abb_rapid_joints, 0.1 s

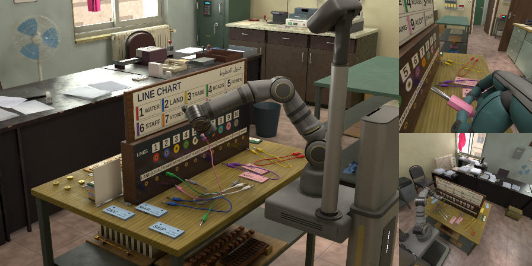R joints -23 28 20 86 125 -94 -3, 492 134 243, 59 -21 -78, -36 -93 -2, 2, tips 14 29 89, 15 49 91, 5 37 53. Torso joints 552. Base. Camera -736 1706 942, 59 -74 -32, -79 -62 -1
MoveAbsJ [-22.5,27.6,20.5,86.4,125.5,-94.0,-2.7], vmax, fine, tool0;
g_MoveTo 1.8;
Set_thumb [14.5,28.7,89.3];
Set_index [15.3,48.9,91.1];
Set_middle [5.1,37.4,52.8];
Set_torso [552.1];
Set_base [0.0,0.0,0.0];

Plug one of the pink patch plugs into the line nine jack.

MoveAbsJ [-24.7,23.5,21.7,83.4,122.7,-97.7,-7.4], vmax, fine, tool0;
g_MoveTo 0.0;
Set_thumb [18.5,53.5,72.0];
Set_index [21.4,25.5,71.5];
Set_middle [5.1,37.4,52.7];
